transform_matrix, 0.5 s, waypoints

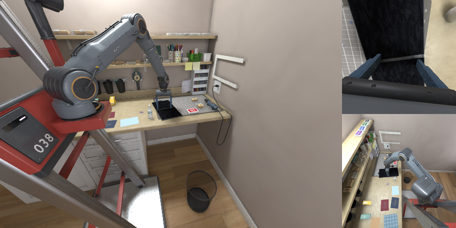R 424 505 824, 0 0 -100, -99 13 0, 111. Camera 262 -495 1351, 19 84 -51, 97 -23 -1
matrix: -0.129 -0.992 0.002 0.424 -0.992 0.129 0.005 0.505 -0.005 -0.002 -1.000 0.824; gripper: 0.111

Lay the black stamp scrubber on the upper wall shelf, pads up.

matrix: -0.325 -0.946 0.005 0.425 -0.946 0.325 -0.006 0.420 0.004 -0.007 -1.000 0.819
